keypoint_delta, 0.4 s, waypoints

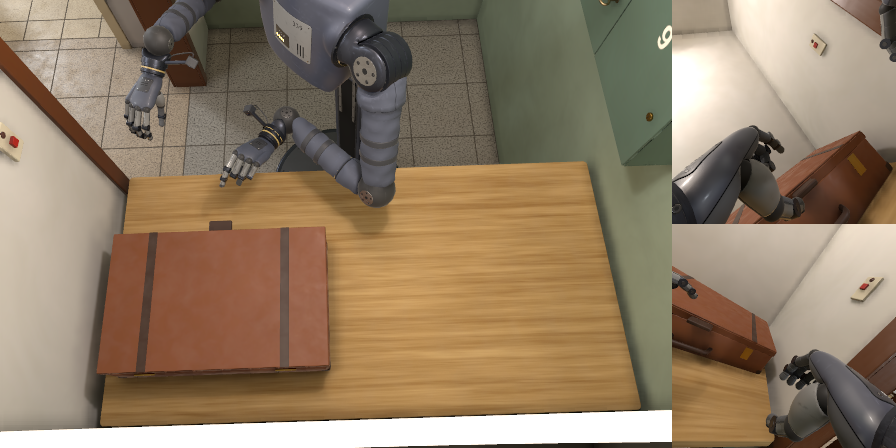R -504 1189 721, -9 90 -42, -30 -42 -85, 50, tips 15 14 124, 21 79 125, 4 79 125, -13 80 121, -28 82 109. L -294 1212 575, -49 53 -70, 29 85 44, 47, tips 15 -5 124, 15 -89 126, 7 -43 74, -10 -40 66, -21 -39 60. Base. Camera 1402, -2 94 35, 100 2 0

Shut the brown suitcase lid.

done
